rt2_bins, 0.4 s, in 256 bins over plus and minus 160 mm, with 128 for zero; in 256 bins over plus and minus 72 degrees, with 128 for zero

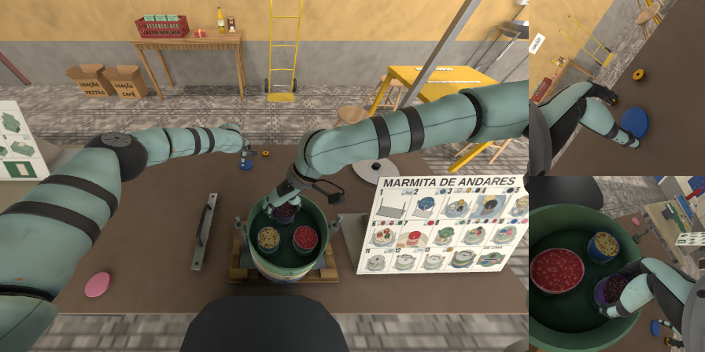R 364 -53 161, 3 -21 -98, -16 96 -21, 49, tips 12 9 104, 17 71 106, 4 71 105. L 675 78 50, 1 0 -100, -98 17 -1, 75, tips 12 5 105, 18 -83 105, 3 -83 105. Base. Head 0 43. Camera 146 0 575, 63 0 -78, 0 -100 0

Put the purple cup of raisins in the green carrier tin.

0 128 128 130 128 128 128 98 128 118 129 128 134 129 128 132 129 128 129 128 128 128 128 17 128 128 128 128 128 128 128 128 128 128 128 128 128 128
